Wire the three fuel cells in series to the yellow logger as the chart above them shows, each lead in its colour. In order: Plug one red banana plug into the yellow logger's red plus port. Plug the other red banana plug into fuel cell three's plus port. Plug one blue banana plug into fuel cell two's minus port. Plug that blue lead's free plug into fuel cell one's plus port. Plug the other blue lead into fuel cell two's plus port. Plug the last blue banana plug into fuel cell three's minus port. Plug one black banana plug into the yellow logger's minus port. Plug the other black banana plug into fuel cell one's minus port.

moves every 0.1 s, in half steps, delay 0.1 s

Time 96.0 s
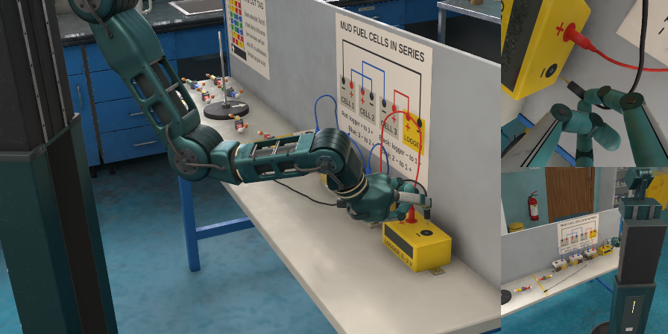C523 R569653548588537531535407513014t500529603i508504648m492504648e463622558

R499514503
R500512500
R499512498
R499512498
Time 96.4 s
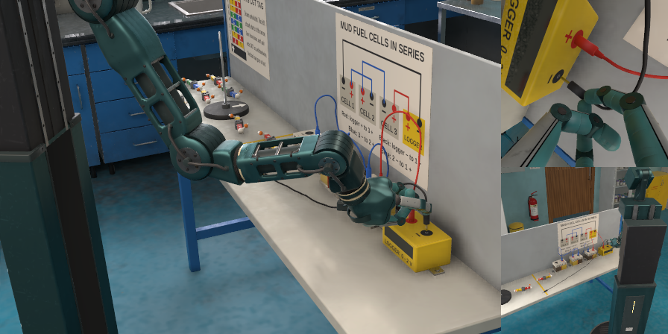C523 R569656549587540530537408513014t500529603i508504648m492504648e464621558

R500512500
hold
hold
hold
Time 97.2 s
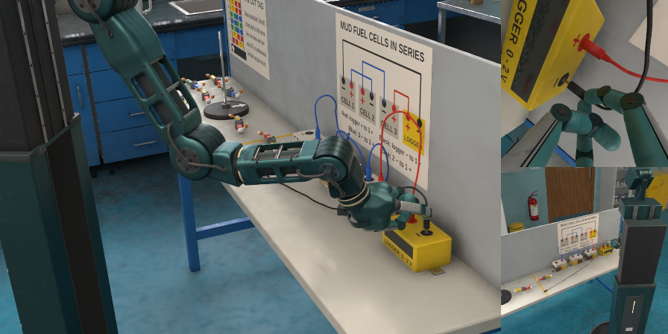C523 R569658548587539530537408514014t500529603i508504648m492504648e464621558

R500522500
R498524501
R498526501
R498528501
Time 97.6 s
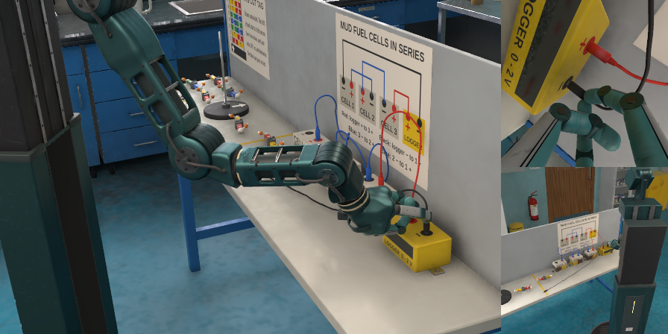C523 R569660548587538530535407514015t500529603i508504648m492504648e464621558

R498526501
hold
hold
hold
R497512502
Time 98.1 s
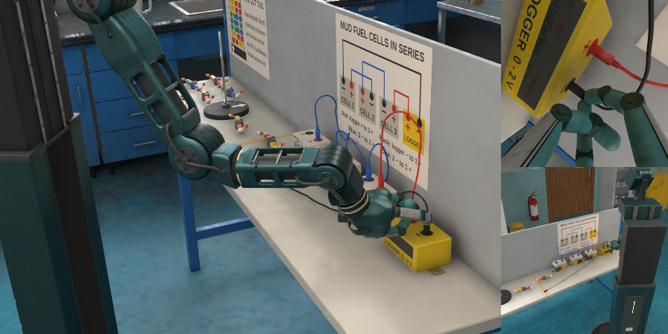C523 R569661548588537530535407513015t500529603i508505648m492505648e464621558

R497504502
R497502502
hold
hold
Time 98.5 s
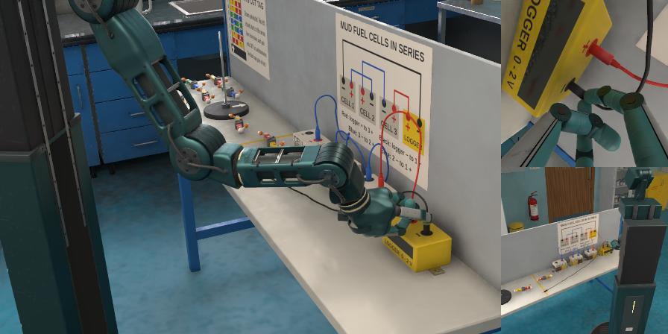C523 R569661548587539530537408513015t500529603i508504648m492505648e464621558

hold
Rt500500503i504503500m496503500
Rt500500502i506504499m494504499
Rt500500499
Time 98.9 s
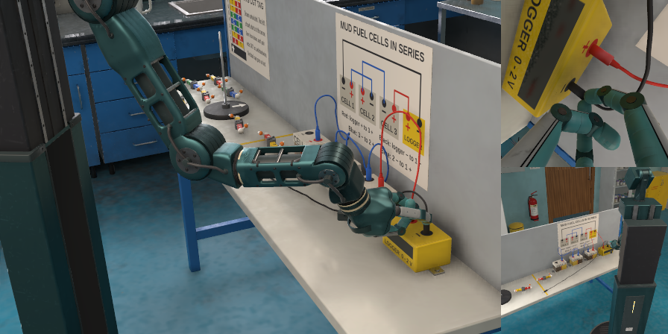C523 R569661548587539530537408514016t500529605i508505647m491505648e464621558

Ri508505501m493504500
Ri505503503m494503503
Ri501501503m499501503
Ri498499502m502499502
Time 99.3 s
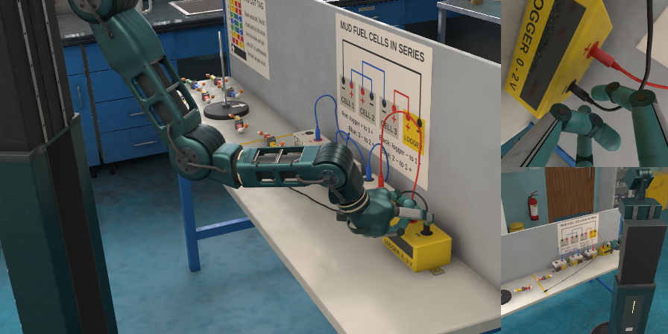C523 R568661549587540530537408513028t500529603i517510649m483510649e464622558

Rt500500501i499499502m502499502
Rt500500502i500500502m500500502
Rt500500502m500500502
Rt500500502i500500501
hold
R499500498t500500501
R484492494
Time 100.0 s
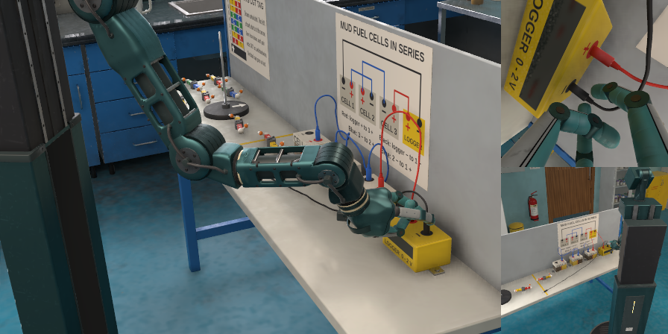C523 R568661549587540530537408513027t500529606i516509652m485509652e464621558

R467486493501500502500
R445488511505504508500
R429496538511508517500
R422508571515512526500
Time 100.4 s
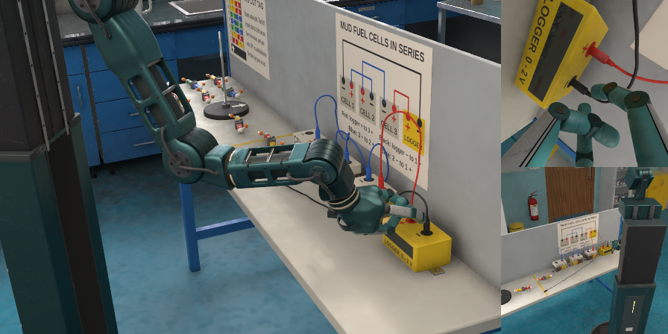C523 R562659548586541530540409512027t500529606i516509652m485509652e459624559

R425516594518516531500
R428520606518518536500
R430520609519520537500
R436518610518520536500
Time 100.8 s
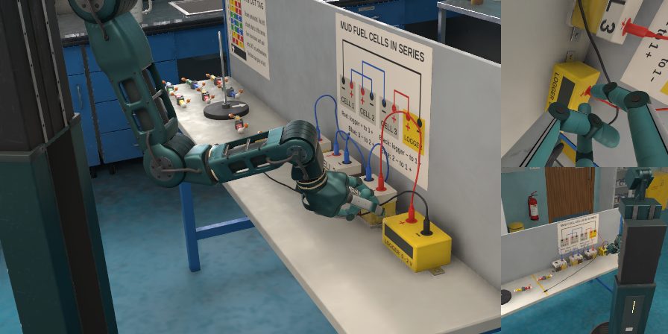C523 R545662566579556526559419496027t500529606i516509652m485509652e448628567

R439518613518520536500
R444516617518520536500
R446514620518518536500
R449514621518518536500
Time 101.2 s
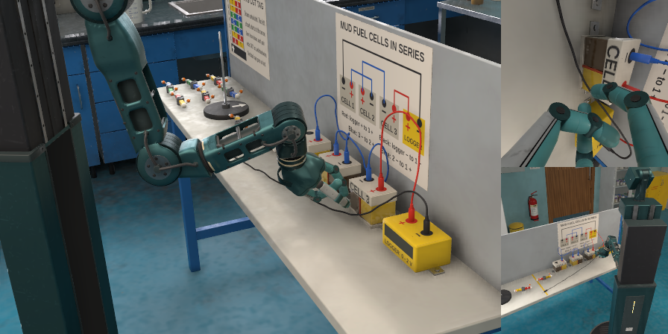C523 R532666589566572523575439476027t500529606i516509652m485509652e443629572

R451512620517516534500
R448510619516516535500
R444510619516516535500
R443508618515516538500
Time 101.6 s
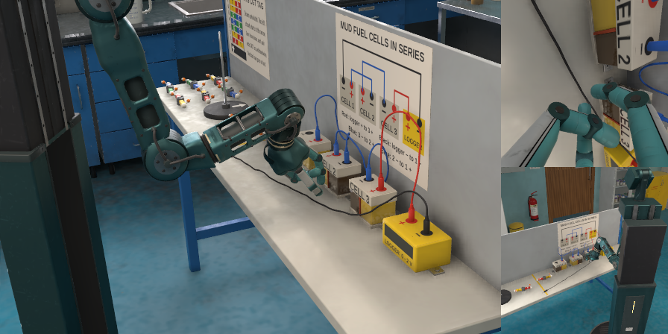C523 R521669614549584524583462460027t500529606i516509652m485509652e445629577

R440506617515516538500
R439504616514516536500
R438502614514516536500
R438498614513518539500
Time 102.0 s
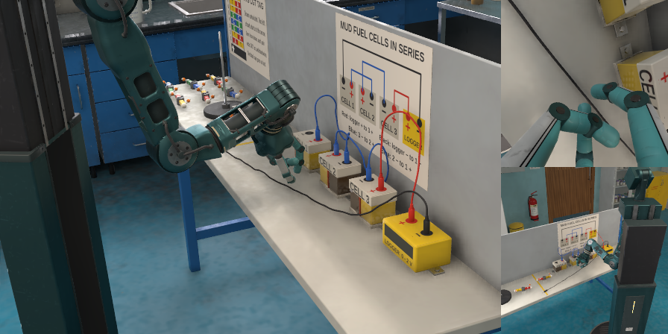C523 R508671639529592527584489447027t500529606i516509652m485509652e448628584

R436494615513518539500
R438490614514520536500
R437488612514520536500
R435486613512520537500
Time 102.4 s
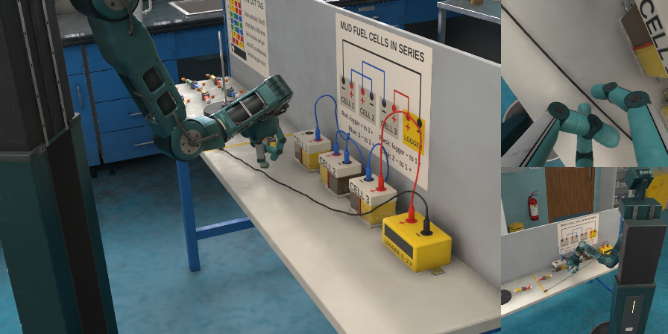C523 R494670663508594532575515436027t500529606i516509652m485509652e451625592

R435482613512518537500
R436482610512518537500
R435484606511520536500
R441490593510518530500
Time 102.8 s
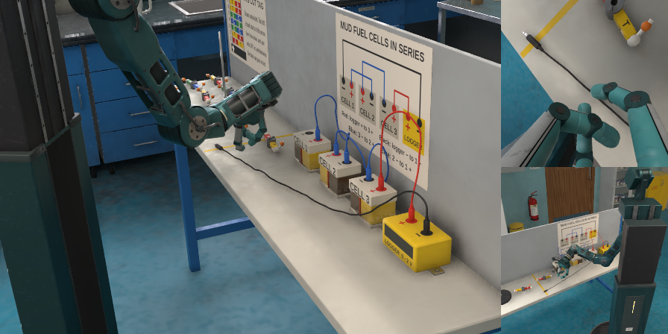C523 R479667686488591539559538429027t500529606i516509652m485509652e453622602

R452496576506514525500
R463506557504510517500
R476514540504506509500
R487512520502504503500
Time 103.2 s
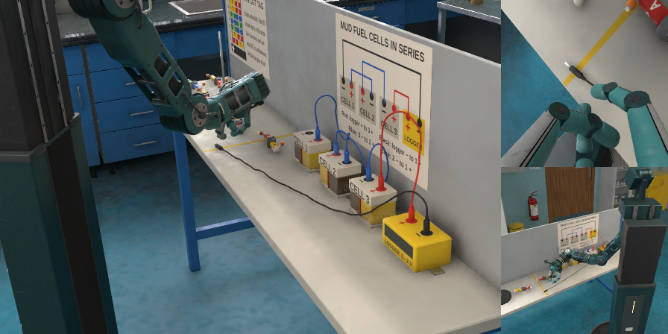C523 R469666703476587544543550425027t500529606i516509652m485509652e453618610

hold
hold
hold
hold
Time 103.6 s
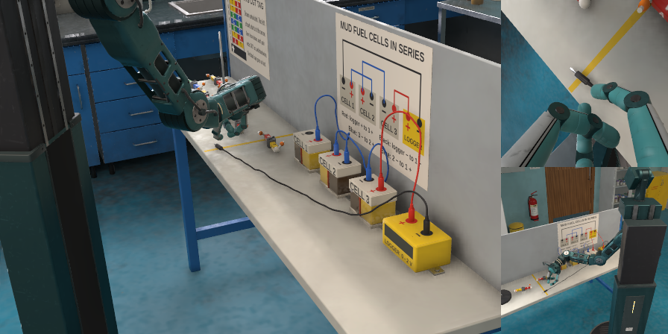C523 R467667705476586545541551425027t500529606i516509652m485509652e452617611

hold
R491516515501498502500
R481530529
R483540525
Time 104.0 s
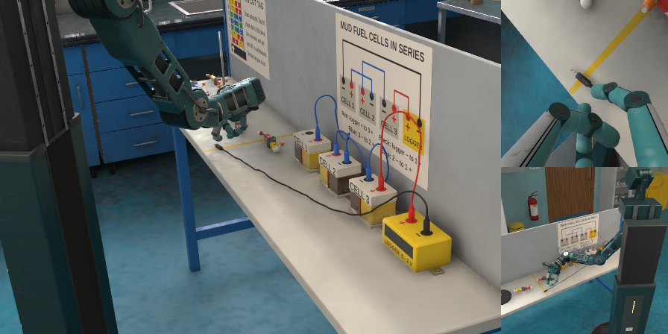C523 R466669707475585545542552425027t500529606i516509652m485509652e453617612

R493544514
R497536507500500500500
R498522501
R500514500
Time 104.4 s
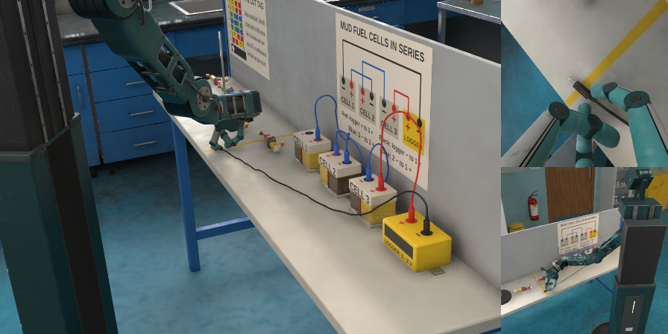C523 R464677710474585545542552425027t500529606i516509652m485509652e454613618

R500508500
R500506500
hold
Rm499501501
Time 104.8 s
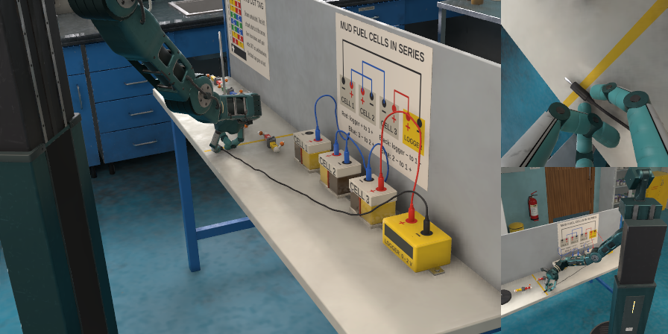C523 R464678710474585545542552426026t500529606i515509652m485508652e455611619

R499504498i502501501m498501501
Ri502501502m497502501
Ri503502502
Ri493496500m507496500
Ri486492492m514492492
Ri487493492m513493492
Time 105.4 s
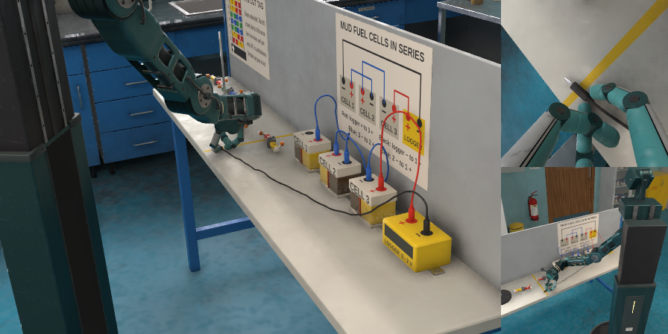C523 R464678710475585545542552425024t500529606i514508653m486508652e455611619

hold
Ri495497497m505498497
Rm505497497
Rt500500497
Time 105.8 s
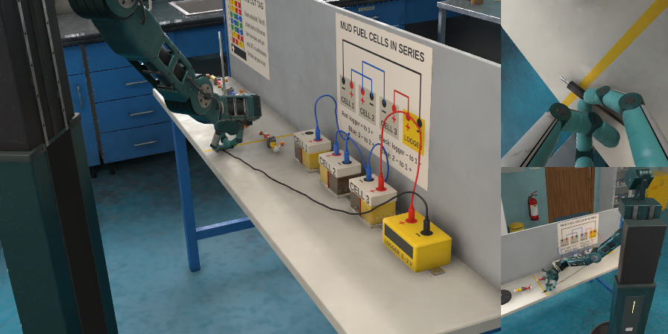C523 R464679710474585545542552425014t500529606i507504649m492504649e455611619

hold
hold
hold
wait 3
R499500498
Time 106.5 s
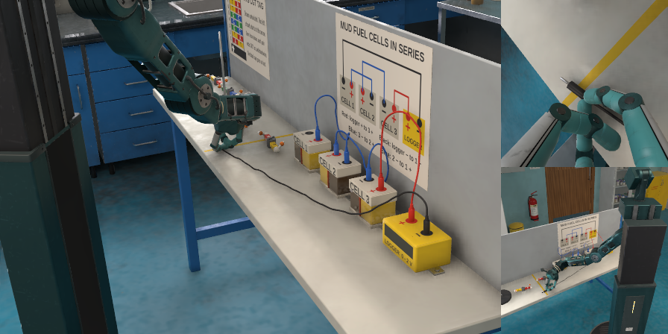C523 R464679710474585545542552425014t500529603i507504649m492504649e455611619

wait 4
Rt500499499i487493491m513493491
Rt500499500
hold
Rt500500501
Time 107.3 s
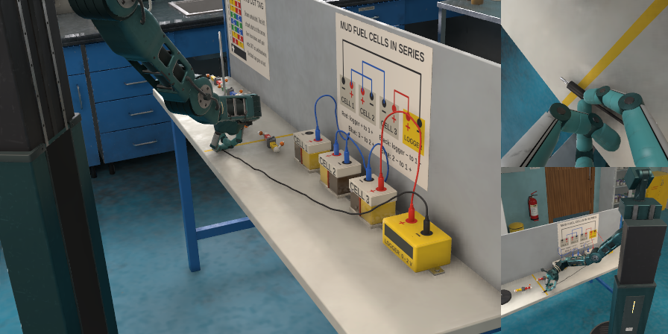C523 R464679710474585545542552425013t500528603i507504649m492504649e455612619

Rt500501501
Rt500501502
Rt500501502
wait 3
R502482499
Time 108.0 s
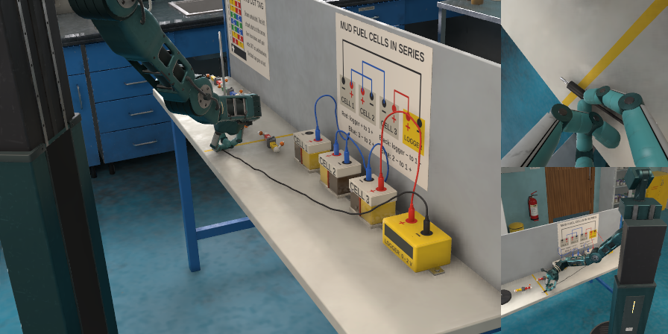C523 R464679710474585545542552425014t500530606i507504649m492504649e455612619

R504462500501498497500
R523442502497490485500
R545428500494482473500
R570420498490476462500
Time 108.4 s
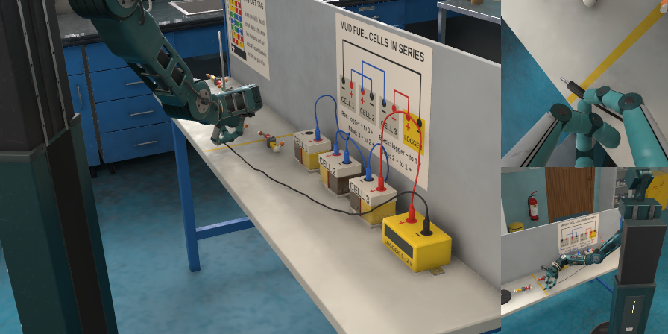C523 R465672710477587544546550426014t500530606i507504649m492504649e454613617

R586424492485472455500
R593420490485472450500
R591420486482474450500
R586416483482476450500
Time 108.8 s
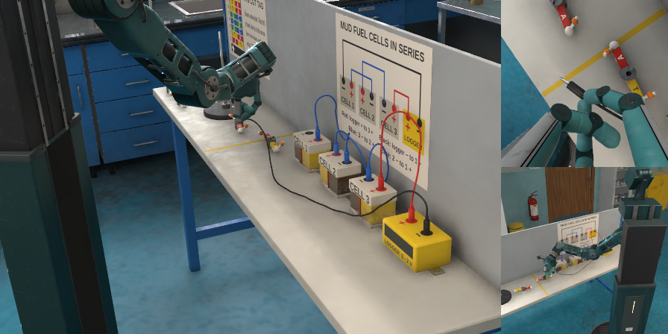C523 R483656708498594534571525434014t500530606i507504649m492504649e460607622

R582412480482476450500
R576412477482476450500
R573412477481474448500
R566420477481474448500
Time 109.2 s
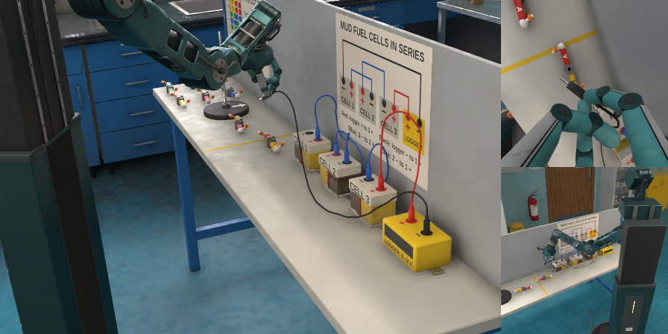C523 R502637704528593524584488448014t500530606i507504649m492504649e464599628

R558430479480472446500
R548450479478472447500
R541472476476472449500
R534508471476472449500
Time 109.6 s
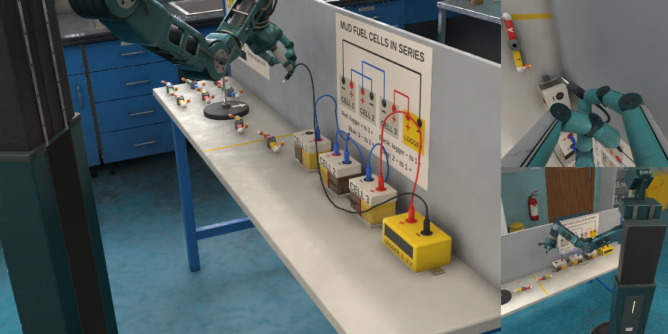C523 R515622699557579521581450468014t500530606i507504649m492504649e464596631

R527540464476472449500
R518572455476472449500
R510590449476472451500
R501590450480476461500
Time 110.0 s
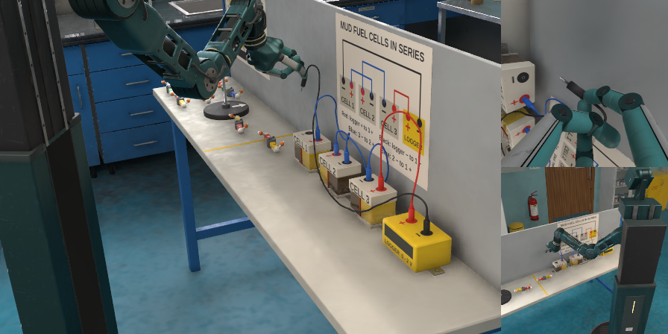C523 R522629691579557523560420495014t500530606i507504649m492504649e457607624

R495578458485482469500
R493560471490488480500
R495546482495494489500
R497526492
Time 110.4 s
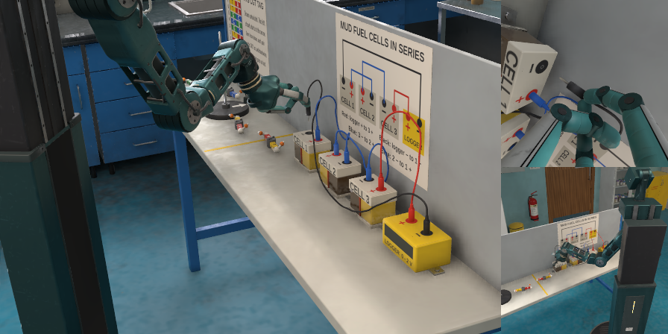C523 R522645682586541529539409512014t500530606i507504649m492504648e448619611

R499510498499500498500
hold
hold
R500506500505502504500
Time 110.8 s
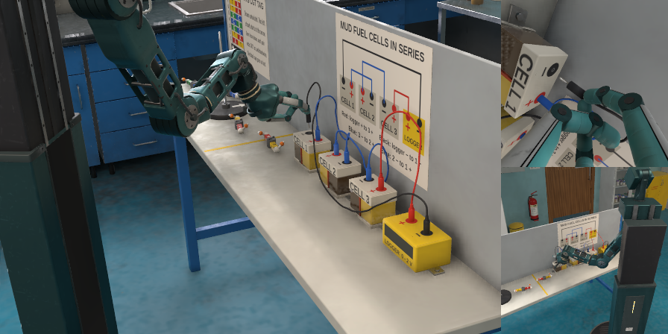C523 R522648682587539529537408514014t500530606i507504649m492504648e447620610

R501512502509502506500
R503514501507502503500
R502512499503500501500
R499512498
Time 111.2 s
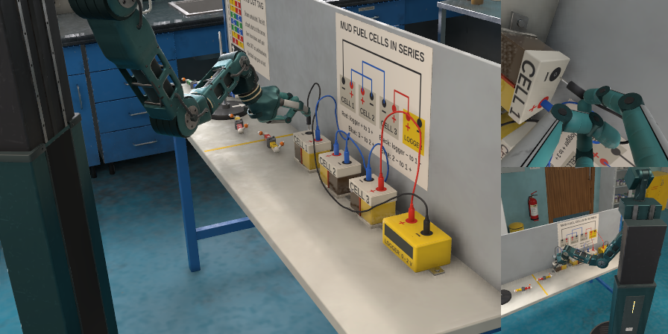C523 R522650682587540530539409509014t500530606i507504649m492504648e447620609

R497512499
R498512501
R500510500
R500506500
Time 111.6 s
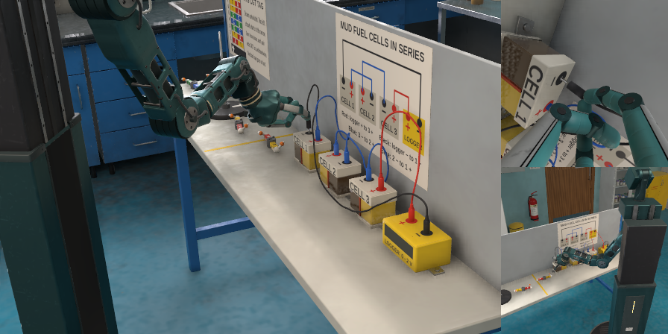C523 R522653682586540530539409509014t500530606i507504649m492504648e447620609

hold
hold
hold
R500510500
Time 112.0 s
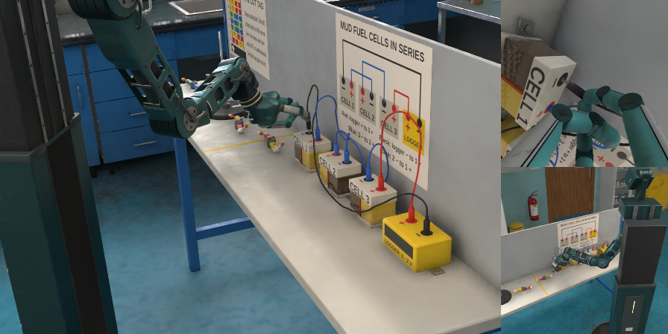C523 R522653682587540530539408509014t500530606i507504649m492504648e447620609

R500518500
R500524500
R500522500
R499524498
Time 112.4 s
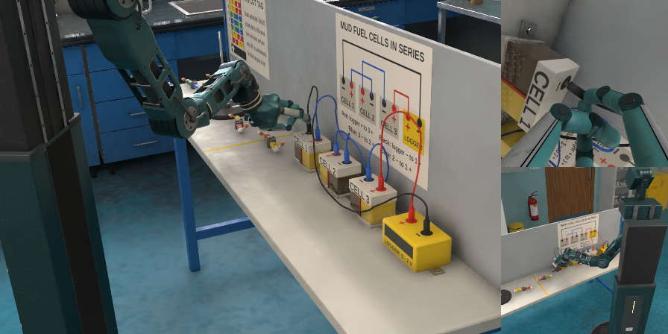C523 R522655682587539530538408509014t500530606i507504649m492504649e447620609

R499526498
R499528498
R500524500
R499522498
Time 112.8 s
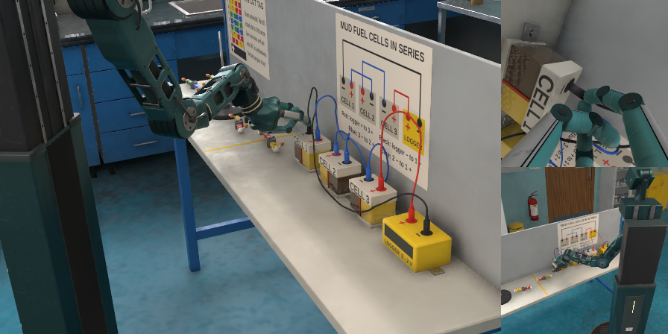C523 R522656682587538531538408508015t500530606i507504649m492505649e447620608

Rt500499497
hold
Rt500499499
R499520498
R499512498
